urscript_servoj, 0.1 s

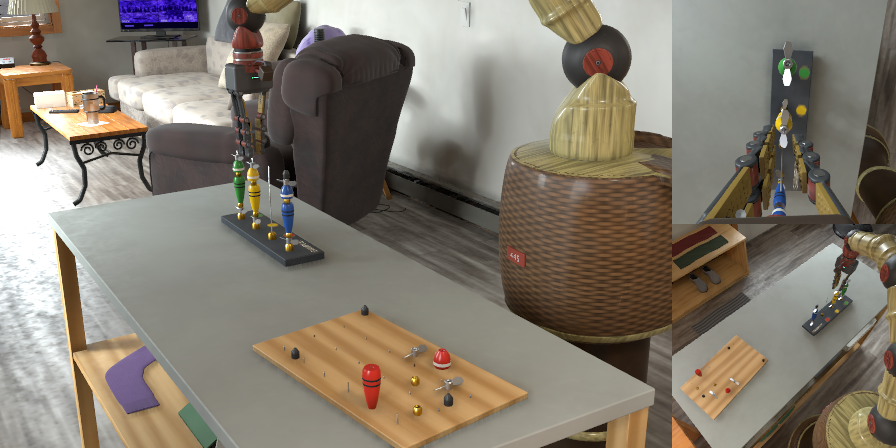R joints 36 34 21 68 0 57 43, 602 -417 209, 0 0 -100, -98 -19 0, 21. Torso joints 288. Base. Camera 1149 1339 628, -37 -88 -31, -92 39 -3
servoj([0.6323, 0.5896, 0.3606, 1.1943, 0.0045, 0.9900, 0.7431])
rq_move(215)
set_torso([0.288])
set_base([0.000, 0.000, 0.0000])

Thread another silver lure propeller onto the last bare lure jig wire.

servoj([0.5883, 0.5169, 0.3796, 1.2611, 0.0044, 0.9789, 0.6824])
rq_move(209)
set_base([0.000, 0.000, -0.0001])
